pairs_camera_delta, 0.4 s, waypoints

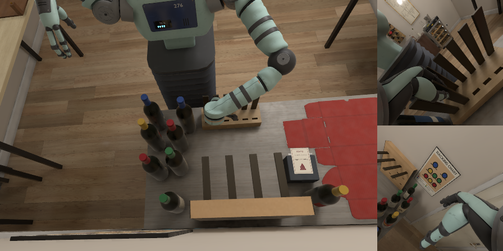R -318 -231 636, 12 39 91, 2 92 -39, 81, tips 13 -10 103, 18 89 104, 3 90 105. L 128 -68 1072, 12 39 91, 2 92 -39, 5, tips 13 -31 106, 18 -48 106, 4 -49 106. Base. Camera 1140, -12 -39 -91

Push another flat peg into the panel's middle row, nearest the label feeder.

R: position x=+0 y=+0 z=+0 rotation rx=+0.0 ry=-0.1 rz=+0.0 | L: position x=-1 y=-4 z=-9 rotation rx=-0.1 ry=+0.0 rz=+0.0 grip=-5 thumb thumb_x=+0 thumb_y=-7 thumb_z=-3 index index_x=-1 index_y=+3 index_z=-2 middle middle_x=+0 middle_y=+1 middle_z=-1 | base forward=+0 left=+0 turn_left=+0.0
